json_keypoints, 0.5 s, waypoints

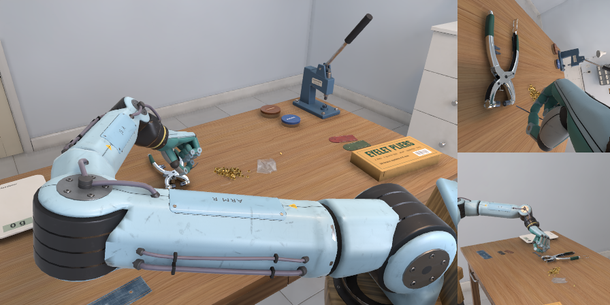R 659 -370 59, -48 2 -88, -8 -100 3, 0, tips 18 40 106, 19 52 108, 6 45 64, -10 42 58, -22 41 52. Camera 395 399 581, 18 -85 -50, -98 -21 0
{"arm": {"points": [716.3, -372.1, 163.8, 659.5, -360.3, 58.3, 657.8, -380.2, 58.9], "thumb": [17.7, 39.9, 106.0], "index": [19.1, 51.6, 107.6], "middle": [6.5, 44.5, 64.3], "ring": [-10.4, 42.4, 57.6], "little": [-21.7, 41.1, 52.0]}}

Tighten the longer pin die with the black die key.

{"arm": {"points": [721.2, -392.9, 152.9, 660.3, -349.3, 58.6, 651.1, -367.1, 58.4], "thumb": [18.6, 42.8, 105.0], "index": [19.8, 47.5, 104.9], "middle": [6.5, 44.6, 64.3], "ring": [-10.2, 42.2, 57.5], "little": [-21.1, 40.3, 52.6]}}
